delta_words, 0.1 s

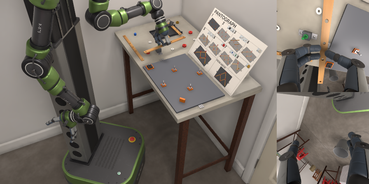R -436 1151 947, -53 85 4, 80 52 -30, 126, tips 0 -75 146, 12 74 147, -12 74 147. L 100 984 1429, 3 100 0, 57 -2 -82, 9, tips 0 13 128, 12 -13 130, -12 -13 130. Base. Camera 1869, -3 69 73, 100 4 0

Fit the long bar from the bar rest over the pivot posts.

R right 0 L right 17 near 64 cw 24 close 9t500497498i500503499m500503498 B500500500
